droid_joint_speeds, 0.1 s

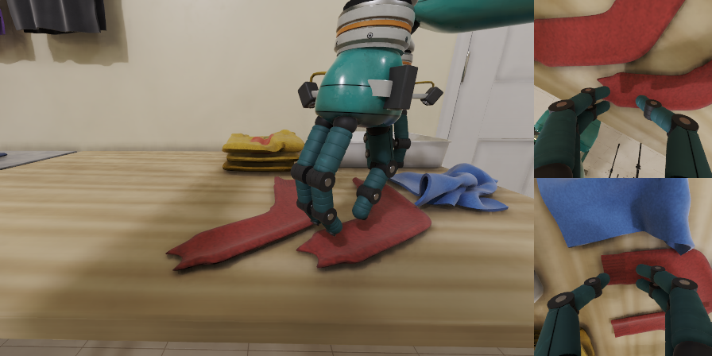R joints 105 58 -67 81 92 -93 -130, 590 -201 829, -5 1 -100, -100 7 5, 36, tips 0 -27 145, 12 26 146, -12 26 147. L joints 119 26 -77 97 -87 91 36, 404 -81 824, -3 5 -100, 49 -87 -6, 35, tips 0 26 145, 12 -26 146, -12 -26 146. Torso joints 361. Base. Head 0 17. Camera 185 0 927, 96 0 -30, 0 -100 0

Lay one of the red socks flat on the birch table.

[-0.07, -0.01, -0.01, 0.01, -0.04, 0.06, 0.00, 0.71, 0.000, 0.000, 0.000, 0.000, 0.000, 0.000, 0.000, 0.000, 0.000, -0.05, -0.03, -0.04, -0.07, -0.06, -0.04, -0.05, 0.72, 0.000, 0.000, 0.000, 0.000, 0.000, 0.000, 0.000, 0.000, 0.000, 0.000, 0.000, 0.000, 0.00, 0.00, 0.00]
